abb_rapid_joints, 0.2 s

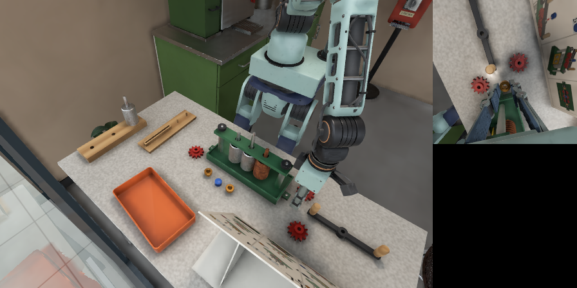R joints -31 45 6 101 -7 34 134, 441 290 70, 0 0 -100, 100 -5 0, 27. Torso joints 437. Base. Camera 857 280 671, -55 -38 -75, -60 80 2
MoveAbsJ [-30.8,45.3,5.7,100.9,-7.4,34.2,134.0], vmax, fine, tool0;
g_MoveTo 26.7;
Set_torso [437.0];
Set_base [0.0,0.0,0.0];

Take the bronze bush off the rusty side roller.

MoveAbsJ [-31.4,48.6,5.0,100.5,-7.4,30.8,134.1], vmax, fine, tool0;
g_MoveTo 0.0;
